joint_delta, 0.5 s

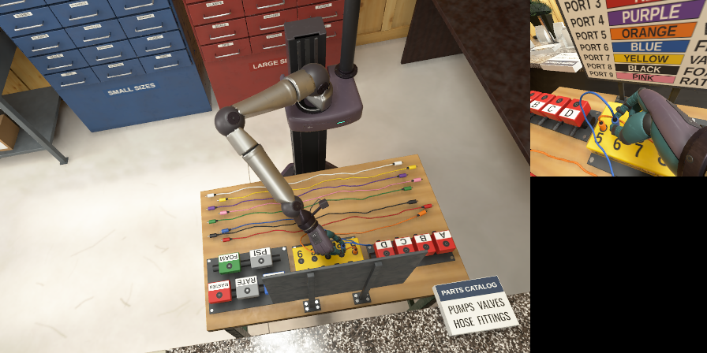R joints 61 81 55 98 -1 7 -33, 583 1 128, 1 67 -74, 100 0 2, 3, tips 16 34 124, 16 60 125, 7 45 63, -10 43 56, -22 42 51. Torso joints 855. Base. Camera 1012 -174 1408, -51 -4 -86, 12 99 -12

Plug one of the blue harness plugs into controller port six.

R494548497459484516481497t499505499i500494499m500500500r500500500l501499501 B500500500
